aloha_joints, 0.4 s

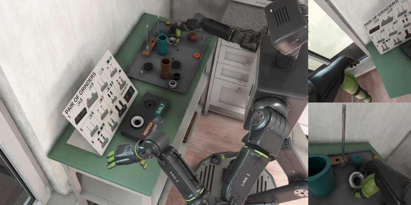R joints 8 43 9 78 34 -53 43, 507 -551 807, 28 24 -93, 66 -76 0, 34, tips 15 11 125, 15 76 125, 6 43 70, -10 40 62, -21 40 56. L joints 32 59 -9 113 56 -90 25, 475 368 1025, 0 0 -100, -100 0 0, 96, tips 15 12 123, 21 -106 124, 4 -106 125, -13 -107 122, -28 -104 102. Torso joints 437. Base. Camera 249 897 2085, 15 -60 -78, -97 -24 0
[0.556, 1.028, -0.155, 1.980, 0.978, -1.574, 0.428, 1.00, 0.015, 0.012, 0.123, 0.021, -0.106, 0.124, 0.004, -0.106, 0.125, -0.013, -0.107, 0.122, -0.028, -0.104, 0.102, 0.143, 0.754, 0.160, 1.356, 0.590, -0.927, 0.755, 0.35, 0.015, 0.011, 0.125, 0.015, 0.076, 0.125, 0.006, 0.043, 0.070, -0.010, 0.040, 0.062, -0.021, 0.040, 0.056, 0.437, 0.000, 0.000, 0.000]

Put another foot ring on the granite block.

[0.556, 1.029, -0.155, 1.980, 0.978, -1.574, 0.428, 1.00, 0.015, 0.012, 0.123, 0.021, -0.106, 0.124, 0.004, -0.106, 0.125, -0.013, -0.107, 0.122, -0.028, -0.104, 0.102, 0.158, 0.825, 0.202, 1.481, 0.627, -1.083, 0.796, 0.20, 0.016, 0.023, 0.124, 0.016, 0.065, 0.124, 0.006, 0.043, 0.065, -0.010, 0.041, 0.057, -0.021, 0.041, 0.052, 0.437, 0.000, 0.000, 0.000]
